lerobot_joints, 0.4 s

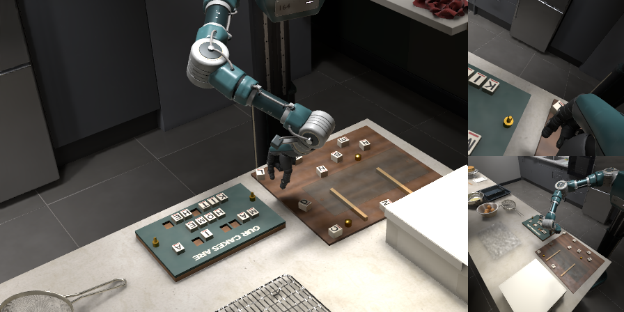R joints 73 29 -100 73 92 -105 -143, 485 -191 87, 5 -20 -98, -97 -22 -1, 20, tips 15 22 124, 16 71 126, 6 43 74, -10 41 65, -22 39 59. Torso joints 889. Base. Camera 1990 -693 1268, -80 21 -57, 30 95 -7
{"j1.pos": 73.3, "j2.pos": 29.5, "j3.pos": -100.2, "j4.pos": 73.2, "j5.pos": 92.3, "j6.pos": -104.7, "j7.pos": -142.9, "grip.pos": 21, "thumb_x.pos": 15.3, "thumb_y.pos": 22.3, "thumb_z.pos": 124.3, "index_x.pos": 15.5, "index_y.pos": 71.5, "index_z.pos": 125.7, "middle_x.pos": 6.0, "middle_y.pos": 43.5, "middle_z.pos": 73.6, "ring_x.pos": -9.9, "ring_y.pos": 40.5, "ring_z.pos": 65.2, "little_x.pos": -21.8, "little_y.pos": 39.2, "little_z.pos": 58.9, "t1.pos": 889.3, "forward.pos": 0.0, "left.pos": 0.0, "turn_left.pos": 0.0}

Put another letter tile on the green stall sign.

{"j1.pos": 70.3, "j2.pos": 25.5, "j3.pos": -96.0, "j4.pos": 79.0, "j5.pos": 97.8, "j6.pos": -101.6, "j7.pos": -131.6, "grip.pos": 21, "thumb_x.pos": 15.4, "thumb_y.pos": 22.4, "thumb_z.pos": 124.3, "index_x.pos": 15.4, "index_y.pos": 71.2, "index_z.pos": 125.7, "middle_x.pos": 5.7, "middle_y.pos": 43.8, "middle_z.pos": 73.8, "ring_x.pos": -9.9, "ring_y.pos": 40.6, "ring_z.pos": 66.0, "little_x.pos": -21.6, "little_y.pos": 39.4, "little_z.pos": 59.2, "t1.pos": 889.4, "forward.pos": -0.2, "left.pos": -0.1, "turn_left.pos": 0.0}
